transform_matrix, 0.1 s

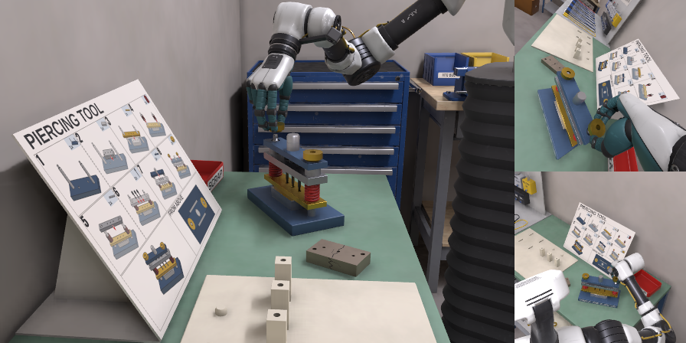R 484 -418 1024, 0 0 -100, 100 9 0, 26, tips 15 25 124, 24 67 126, 6 66 124, -10 42 56, -22 41 51. Base. Camera 1341 159 1263, -77 -56 -31, -58 81 -2
matrix: -0.086 0.996 0.001 0.484 0.996 0.086 -0.001 -0.418 -0.002 0.001 -1.000 1.024; gripper: 0.026; thumb: 0.015 0.025 0.124; index: 0.024 0.067 0.126; middle: 0.006 0.066 0.124; ring: -0.010 0.042 0.056; little: -0.022 0.041 0.051
base: 0.000 0.000 0.000

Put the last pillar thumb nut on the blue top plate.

matrix: -0.086 0.996 0.003 0.485 0.996 0.086 0.012 -0.419 0.012 0.004 -1.000 1.018; gripper: 0.011; thumb: 0.018 0.049 0.117; index: 0.022 0.054 0.122; middle: 0.006 0.058 0.121; ring: -0.010 0.042 0.057; little: -0.021 0.041 0.051
